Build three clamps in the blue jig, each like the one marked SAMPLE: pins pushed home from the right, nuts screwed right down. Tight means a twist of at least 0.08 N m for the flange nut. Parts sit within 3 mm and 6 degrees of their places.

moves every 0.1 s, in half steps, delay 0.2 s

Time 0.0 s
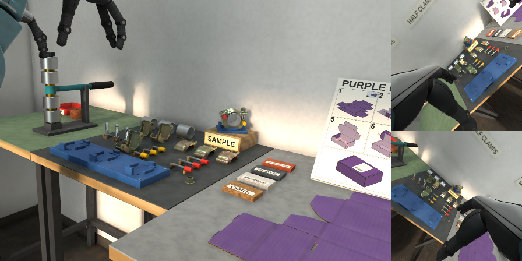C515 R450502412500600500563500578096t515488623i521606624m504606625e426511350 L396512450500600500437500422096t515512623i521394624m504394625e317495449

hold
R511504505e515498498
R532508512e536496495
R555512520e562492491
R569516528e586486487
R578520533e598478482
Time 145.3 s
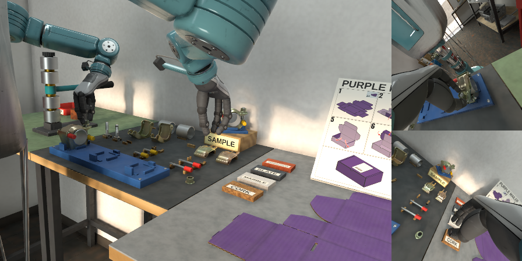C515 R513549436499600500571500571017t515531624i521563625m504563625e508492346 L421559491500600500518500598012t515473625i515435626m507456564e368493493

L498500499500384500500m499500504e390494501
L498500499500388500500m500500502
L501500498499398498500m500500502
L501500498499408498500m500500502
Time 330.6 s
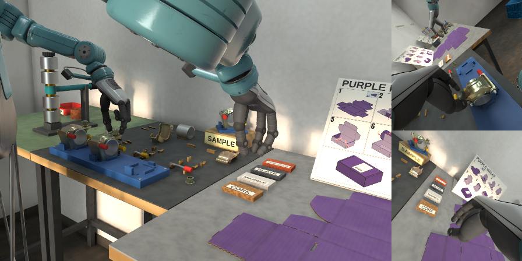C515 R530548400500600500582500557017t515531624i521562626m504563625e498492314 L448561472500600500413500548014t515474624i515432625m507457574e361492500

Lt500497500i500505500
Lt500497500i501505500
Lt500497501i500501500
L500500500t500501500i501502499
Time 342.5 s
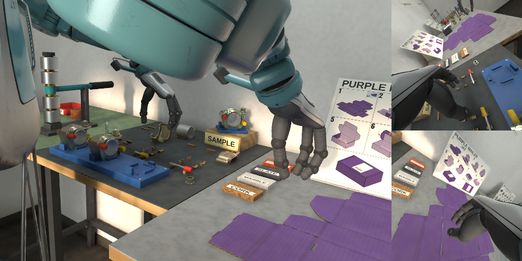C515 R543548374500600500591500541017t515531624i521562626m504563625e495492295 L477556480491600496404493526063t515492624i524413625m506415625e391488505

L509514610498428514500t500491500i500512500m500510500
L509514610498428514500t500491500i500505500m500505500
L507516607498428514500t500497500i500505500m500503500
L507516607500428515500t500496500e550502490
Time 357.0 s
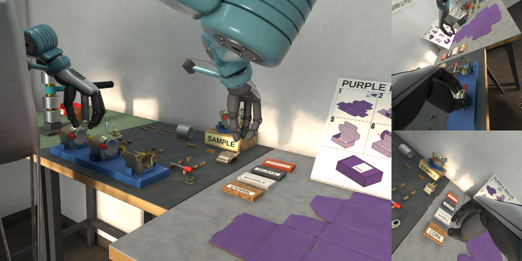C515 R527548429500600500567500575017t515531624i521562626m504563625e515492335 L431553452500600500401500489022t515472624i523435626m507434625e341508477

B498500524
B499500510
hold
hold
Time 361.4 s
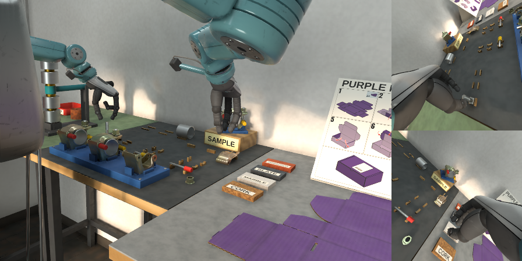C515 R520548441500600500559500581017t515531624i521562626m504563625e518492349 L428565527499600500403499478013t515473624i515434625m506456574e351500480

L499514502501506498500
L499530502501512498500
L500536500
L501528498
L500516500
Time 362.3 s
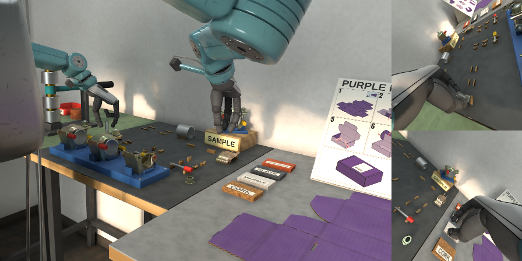C515 R520548441500600500559500581017t515531624i521562626m504563625e518492349 L428572527500600500401500483013t515473624i515434625m506456574e356503478

Lt500495500i500503500
hold
Lt500495500i500503500
Lt500496500i500504500
Lt500496500
Lt500496500i500504500
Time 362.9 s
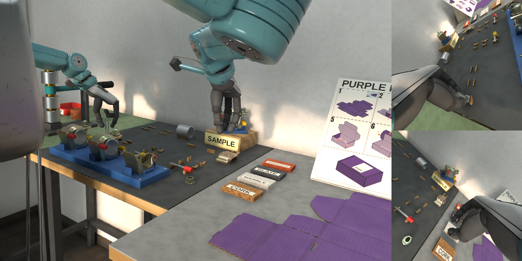C515 R520548441500600500559500581017t515531624i521562626m504563625e518492349 L428572527500600500401500483007t515469624i515437625m506456574e355503478

Lt500496500i501504500
Lt500495500i501504500
Lt500499500i500501500
Lt500494498i500505498m500500499
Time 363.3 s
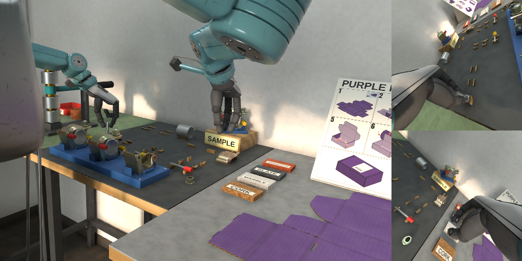C515 R520548441500600500559500581017t515531624i521562626m504563625e518492349 L428572527500600500401500483001t515465624i516440625m506456574e355503478

Lt501488496i501511496m500500497
Lt502484494i503514494
L503486497m500500497
L506462491i502515495m500500497
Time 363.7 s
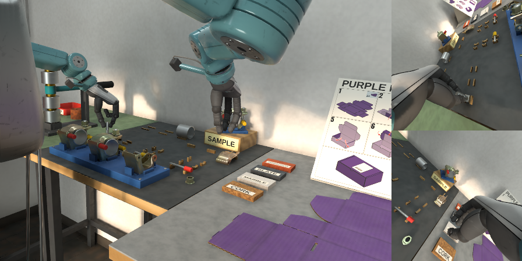C515 R520548441500600500559500581017t515531624i521562626m504563625e518492349 L428572527500600500401500483000t515463624i516442625m506456573e355503478

L520452472499500504500m500500497
L542460441498500508500i502515495m500500497e493484511
L558470420497500512500m500500497
L562476411497500512500
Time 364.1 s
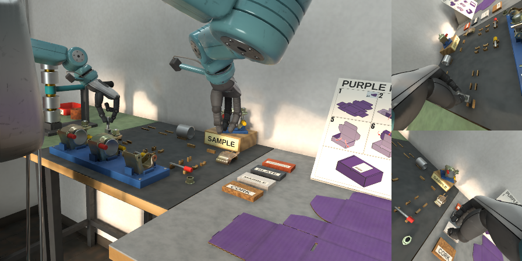C515 R520548441500600500559500581017t515531624i521562626m504563625e518492349 L430566525499600500401499483000t515462624i516442625m506456569e352501479

L565476409497500512500m500500497
L563476409497500512500
L562476411497500512500m500500497
L564476411497500512500
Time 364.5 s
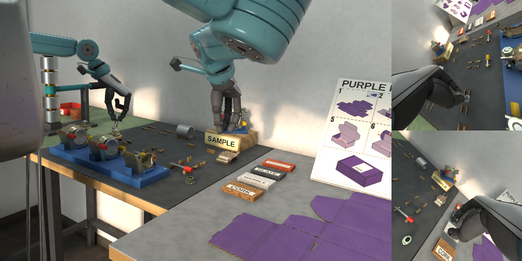C515 R520548441500600500559500581017t515531624i521562626m504563625e518492349 L440561509492600499402492483000t515462624i516442625m506456567e357500480

L565476409497500512500
L562476411497500512500m500499499
L562476411497500512500e575490480
L562478411499500510500e579486475
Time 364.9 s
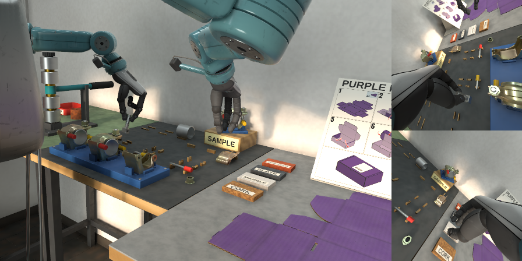C515 R520548441500600500559500581017t515531624i521562626m504563625e518492349 L455556488482598497403482483000t515462624i516442625m506456564e369500478

L562478411499500510500e583486468
L562476411497500512500
L559490416497500512500
L550514428498500508500
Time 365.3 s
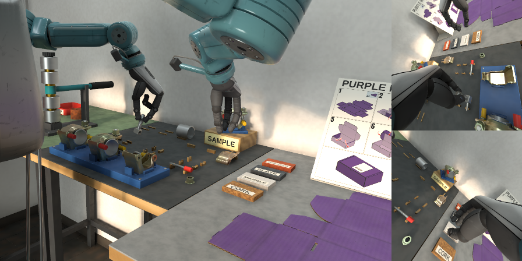C515 R520548441500600500559500581017t515531624i521562626m504563625e518492349 L468551469474596496405474483000t515462624i516442625m507455563e385498472

L533536451498500506500e544494464
L514546479e523492483
L503538497e507494496
hold
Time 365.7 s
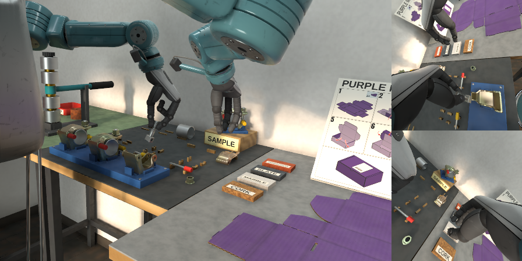C515 R520548441500600500559500581017t515531624i521562626m504563625e518492349 L478553453467594494407467484000t515462624i516442625m507455563e400496463

L500504500
hold
hold
L499504502503500495500
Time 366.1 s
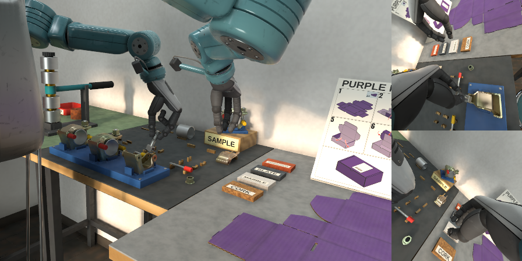C515 R520548441500600500559500581017t515531624i521562626m504563625e518492349 L479558453467594494407467484000t515462624i516442625m507455563e401495462

L498508499507500489500
L496510499
L498510499
hold
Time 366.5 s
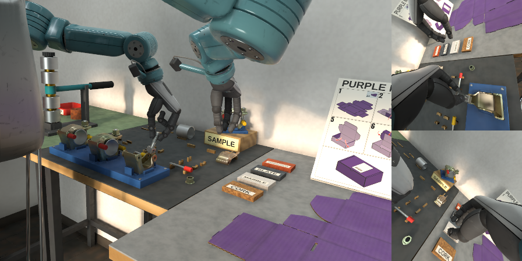C515 R520548441500600500559500581017t515531624i521562626m504563625e518492349 L479559453472596497406471483000t515462624i516442625m507455563e399496463

L502502499
L503500497
L505500497e506492502
L502500499497500497500e499490510
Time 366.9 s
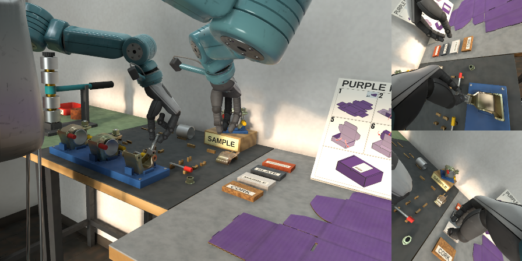C515 R520548441500600500559500581017t515531624i521562626m504563625e518492349 L479560453472596497406472483000t515462624i516442625m507455563e398497463

L499498502494498492500e487494517
L492498506491496485500
L487500509487494480500
L485502509485494478500
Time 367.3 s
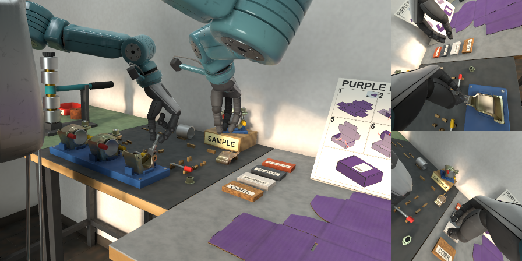C515 R520548441500600500559500581017t515531624i521562626m504563625e518492349 L479560453474596494405474483000t515462624i516442625m507455563e398496464

L485502509485494480500
L492504506489496487500
L497508503
L500508500
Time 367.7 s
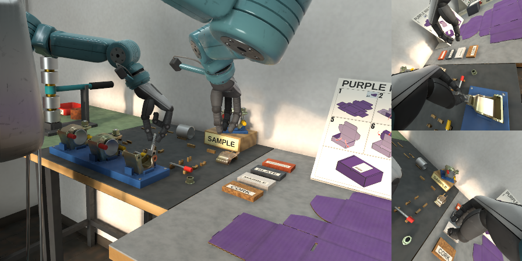C515 R520548441500600500559500581017t515531624i521562626m504563625e518492349 L477561454490598483403487481000t515462624i516442625m507455563e387500469

L500506500
L499504502502500499500
L499500502505500497500
L497500497512500493500
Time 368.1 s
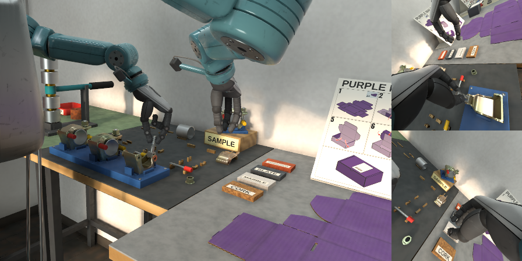C515 R520548441500600500559500581017t515531624i521562626m504563625e518492349 L477562454491598482403488481000t515462624i516442625m507455563e386501469

L494500490520500487500
L491500487522500485500
L492500490520500487500
L494504490515500489500
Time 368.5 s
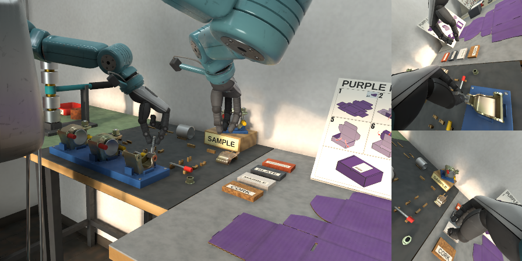C515 R520548441500600500559500581017t515531624i521562626m504563625e518492349 L476562454498600493402497480000t515462624i516442625m507455563e384503470

L496506493510500492500
L497506497
L498504499
hold
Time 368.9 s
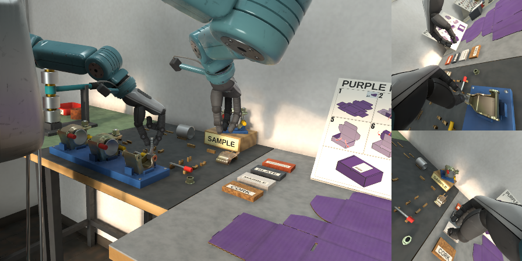C515 R520548441500600500559500581017t515531624i521562626m504563625e518492349 L475563452505600503402506480000t515462624i516442625m507455563e380506469

hold
hold
Rt500496501i500504500m500504500 Lt501493498i501508497
Lt500501500i500501500
Rt500496500 Li500499500
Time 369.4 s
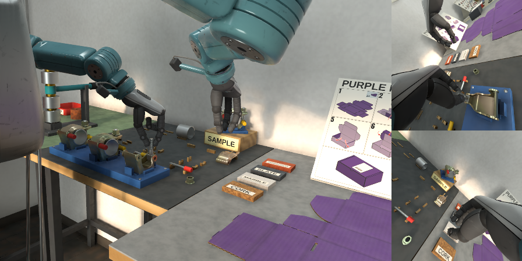C515 R520548441500600500559500581017t515531624i521562626m504563625e518492349 L475563452505600503402506480000t515462624i516442625m507455563e380507469

Lt500501500i500498500
Lt500501500i500498500
Lt500502500i500497500
Lt500509500i499492500m500502503
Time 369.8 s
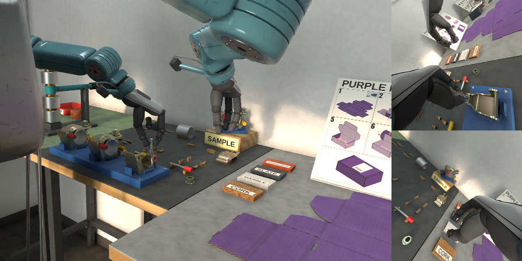C515 R520548441500600500559500581024t515527624i521566626m504567625e518492349 L475563452505600503402506480001t515464624i516440626m507455563e380507469

Li499494500m500503505
Lm500501507
hold
Lm500500503
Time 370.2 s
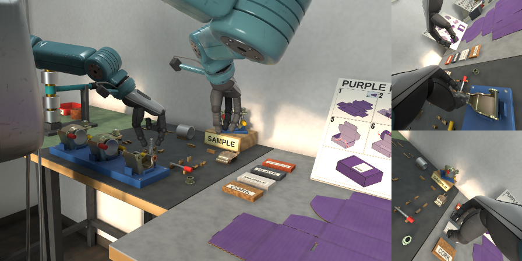C515 R520548441500600500559500581025t515527624i521566626m504567625e518492349 L475563452505600503402506480008t515469624i516435626m507456564e380507469

Lm500500502
R490504508500502500500 L500488500m500500502
R470514521500504500500 L500466500m500500502e503482513
R448526534500506500500 L489452501m500500502e494476523
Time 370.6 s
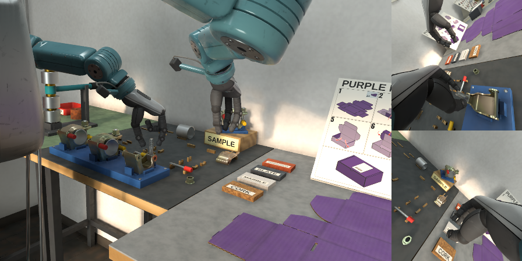C515 R520548441500600500559500581025t515527624i521566626m504567625e518492349 L475563452505600503402506480013t515473624i515433626m507457571e380507469

R432534547502508499500 L468456504499500502500m500500502
R422536554502510499500 L440468509
R417538557502512499500 L415478511499500502500m500499501
R417538557501512498500e448536573 L398488513497500503500
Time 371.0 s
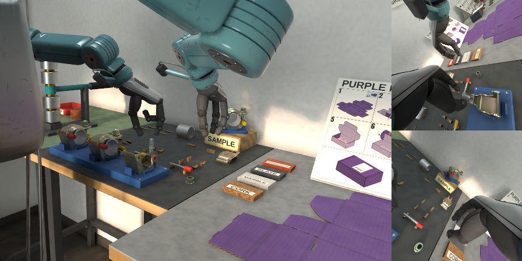C515 R511553447500600500562499578025t515527624i521566626m504567625e514498357 L472555453505600503402505480013t515473624i515433626m507457573e377503473

R418538555502512501500e442532572 L393490514
R420536556502510499500e436530570 L393490514499500504500
R418540555502510499500e429528568 L394490512499500504500
R420538556502510499500e425522567 L396490512498500506500
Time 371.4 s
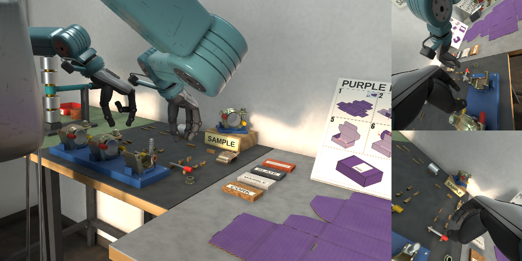C515 R493561460501600501569498573025t515527624i521566626m504567626e503506373 L452551455504600502402504480013t515473624i515433626m507457574e359501479

R422536552502510501500e422516562 L399490513
R435532545502508501500e428510554 L415492511497500503500
R450524535502506499500 L436494508
R470514521501504498500 L462496505
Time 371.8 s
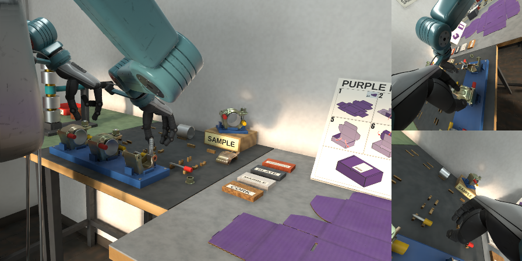C515 R476569471502600502574497567025t515527624i521566626m504567625e487511387 L430549458501600501402502480013t515473624i515433626m507457574e338496481

R488506507500502500500 L485498502
hold
hold
L500500500
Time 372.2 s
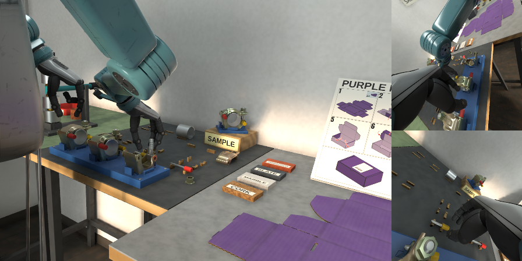C515 R469573476502600502576497565025t515527624i521566626m504567625e478511392 L420548459501600500402501479013t515473624i515433626m507457574e328492480

hold
L498500499
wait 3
Lt504499500i500497500m499500502
Lt527487498i500481500m499500514
Lt546467485i501452492m497471546
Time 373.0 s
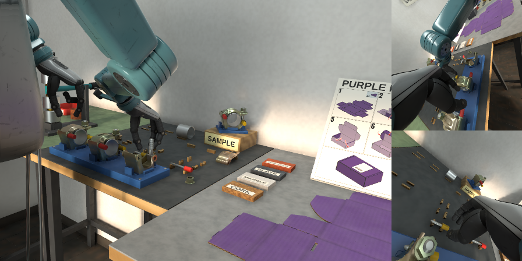C515 R469573476502600503576497565025t515527624i521566626m504567625e479511392 L420548459501600500402501479013t515473624i515433626m507457574e328492480

Lt547449469i505437479m496419544
Lt523441457i509448476m497398516
Lt497451462i509469478m501421487
Lt486470476i507487488
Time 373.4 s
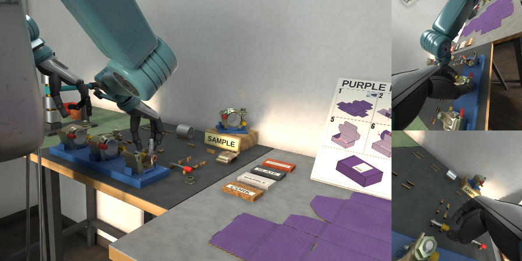C515 R469573476502600503576497565025t515527624i521566626m504567625e479511392 L420548459500600500402501479021t560446613i516389620m504431620e328492480

Lt493490491i504496496m502492493
Lt495501504i503507507m500523513
Lt493511513i503515513m500580512
Lt484517518i502526519m501603473
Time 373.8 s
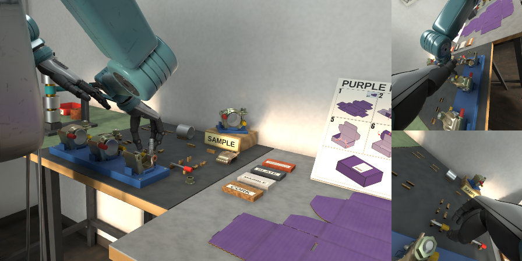C515 R469573476502600503576497565025t515527624i521566626m504567625e479511392 L420548459501600500402501480027t559398574i526358598m504353608e328492480

Lt477520514i502520513m501579445
Lt481512508i501513508m501532449
Lt488507502i500508504
Lt496503500i499506503m500500493
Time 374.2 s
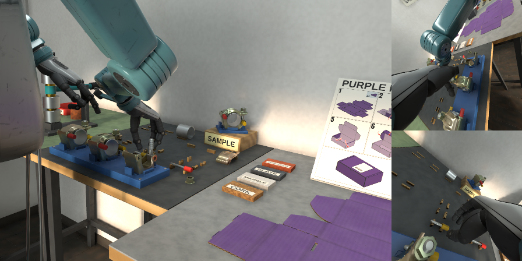C515 R469573476502600503576497565025t515527624i521566626m504567625e479511392 L420548459500600500402501480000t544414592i529381617m505457592e328492480

Lt500503501m500499494
R501508502 Lt500502501
R501526504 Lt500502500
R501536502
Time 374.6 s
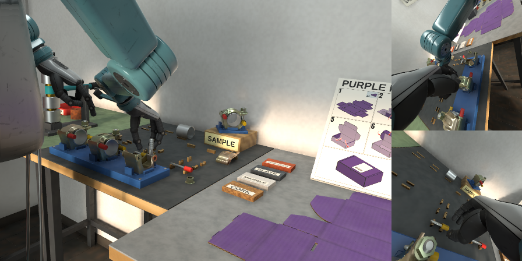C515 R469573476502600503576497565025t515527624i521566626m504567625e479511392 L420548459501600500402501480000t532420594i529389621m505461568e328492480

R502536501
R500526500
hold
hold
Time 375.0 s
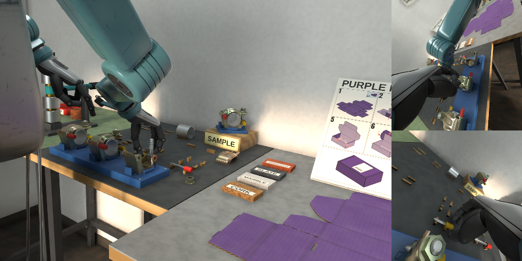C515 R469579477502600502576497565025t515527624i521566626m504567625e476512393 L420548459500600500402501479000t533422594i529390621m505460564e328492480

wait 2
Rt500504500i500497500m500497500
Ri501497500
hold
Rt500504500i501497500m500497500
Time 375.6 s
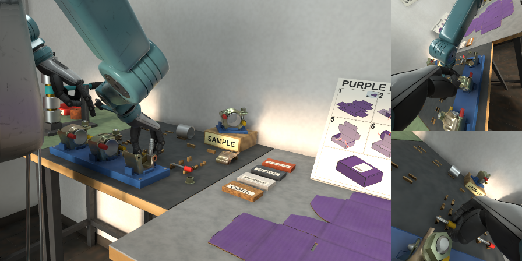C515 R469580477502600503576497565025t515527624i521566626m504567625e475513393 L420548459501600500402501480000t533422594i529390621m505460564e328492480

Rt500504500i500497500
Rt500504500m500497500
Rt500504500i499496499m500497500
Rt500504500i499496499m500497500
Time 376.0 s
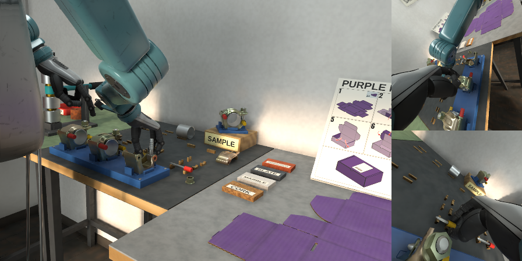C515 R469580477502600503576497565016t515532624i522562626m504563626e475513393 L420548459501600500402501480000t533422594i529390621m505460564e328492480

Rt500505500m500496500
Rt500506499i500497499m500496499
Rt500508499i500497500m500496499
Rt501509498m500495499
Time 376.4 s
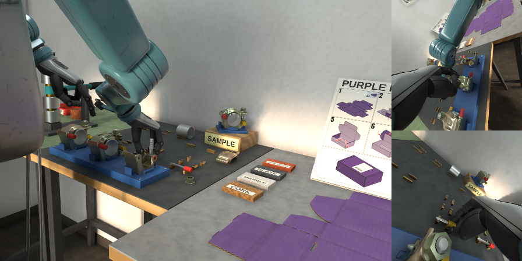C515 R469580477502600503576497565009t514535625i521559625m504559626e475513393 L420548459500600500402501480000t533422594i529390621m505460564e328492480

Rt501509498m500496499
R502486501t501509498 L513504499
R502462501t501510497 L532510496499502502500
R500432500 L556516492
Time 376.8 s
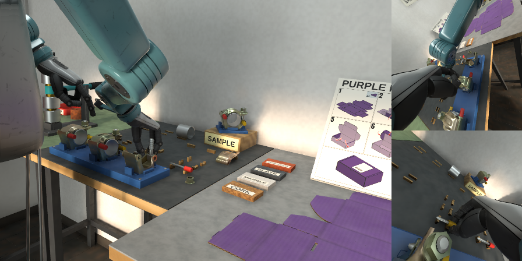C515 R469580477502600503576497565004t513537625i522560626m504554624e475513393 L420548459501600500402501480000t533422594i529390621m505460564e328492480

R500410500e536476503 L576520487
R506404491497500503500e543472501 L585522485500502500500
R519410474490500508500e547472494 L585522485
R533434451480500513500e553480479 L567524488
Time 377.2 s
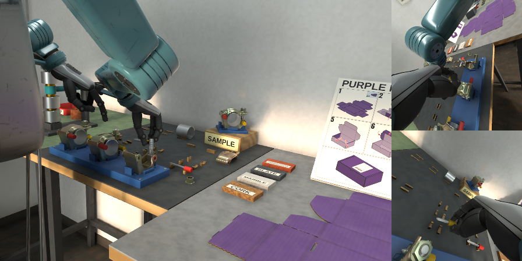C515 R469567477502600503576496565002t513540624i522562627m504553624e480510393 L431551457500600500402499480000t533422594i529390621m505460564e340497480

R549470430472500520500e557486465 L537528493
R557496416467498523500 L513526497
R560504412465498524500
R560512412465498524500
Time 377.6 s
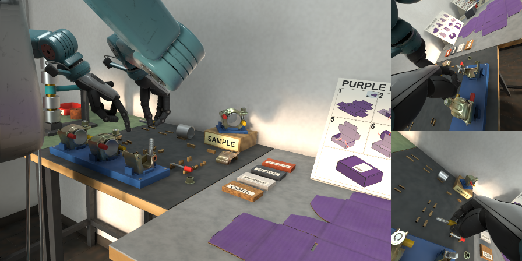C515 R476553467493599491576511564002t513540624i522562627m504553624e491506388 L445557455499600500402499481000t533422594i529390621m505460564e353502479

R558522418467500523500 L500500500
R545544437475500518500
R524574465485500511500
R507582487
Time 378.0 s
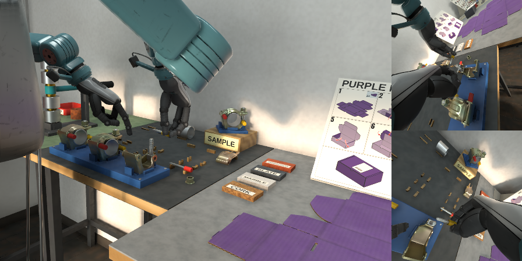C515 R487556448477592468571538559002t513540624i522562627m504553624e501505378 L445558455499600500402499481000t533422594i529390621m505460564e354503478

R501568498
R500542500
hold
R500504500
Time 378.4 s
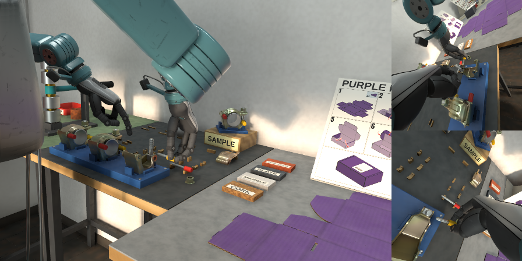C515 R491570443473588461569546556002t513540624i522562627m504553624e499509375 L445558455500600500402500481000t533422594i529390621m505460564e354503478

hold
hold
L506504500500510500500
L513510499500520500500
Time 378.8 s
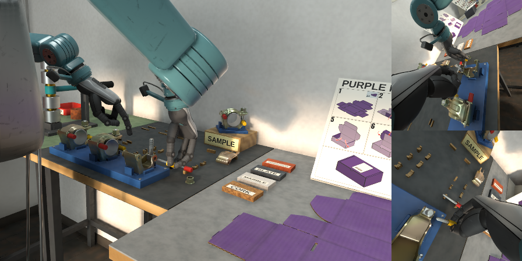C515 R490573443473588462569546556002t513540624i522562627m504553624e498510375 L445558455500600500402500481000t533422594i529390621m505460564e354503478

R498498501499504498500 L519514499500528500500
R496496501495510495500e499494512 L523516498500534500500
R496496501496512493500 L527518499500538500500e534474513
R496498501496512493500 L527520499500538500500
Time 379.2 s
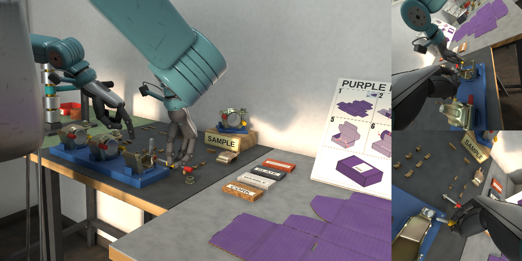C515 R490572443473588461570545555002t513540624i522562627m504553624e498510375 L448561454499600500400499497000t533422594i529390621m505460564e356502479

R494498500495510495500 L527526499500536500500
R493498502495510495500 L528538497500534500500
R493498504 L528548497499530498500
R490500506 L525552498501522498500
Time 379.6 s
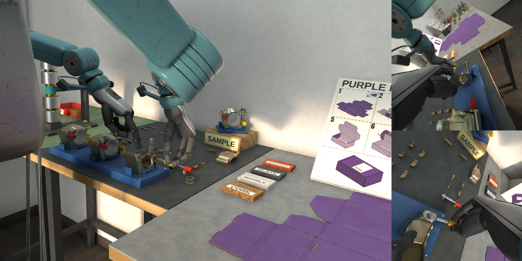C515 R489572443474588461576544548002t513540624i522562627m504553624e497509378 L453565454499600500402499521000t533422594i529390621m505460564e364497481

R490500508 L513544499500512500500
R492500506 L504530499
R495500503 L500514500
R498500501 L498506499
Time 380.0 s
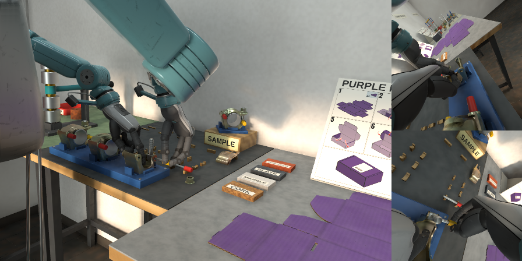C515 R487572444474588460578543545002t513540624i522562627m504554624e495509380 L458575454500600500407500537000t533422594i529390621m505460564e372498478

Rt502506498m501497499 L498506499
Rt503507498m501496498
Rt504507497m501495497 Li501500500
Rt502499500i499495499m500497501
Rt502504499i499493498m500501501
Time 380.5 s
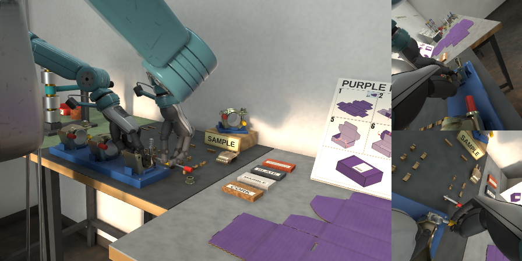C515 R487572444475588460578543545002t513540624i522562627m504553624e495509381 L458576454501600499407501537000t533422594i528390621m505460564e372499477

Rt502509498i499491497m500501500
Rt502513496i499490497m500500499
R497500503m500499499
R496502507
